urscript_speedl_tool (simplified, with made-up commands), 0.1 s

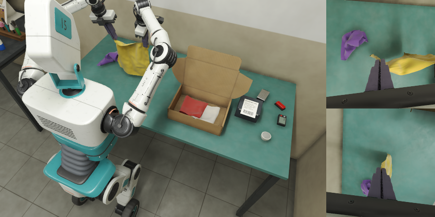R -91 746 1065, -1 96 27, -33 25 -91, 2. L -271 742 1130, 24 95 18, 94 -18 -28, 2. Base. Camera 1018, 0 77 63, 100 -1 0

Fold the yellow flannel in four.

right: speedl(in_tool([-0.004, -0.005, -0.006, 0.02, 0.10, -0.03]), a=5)
right: rq_move(255)
left: speedl(in_tool([0.005, -0.006, 0.004, 0.00, 0.02, 0.13]), a=5)
left: rq_move(255)
set_base([0.000, 0.000, 0.00])
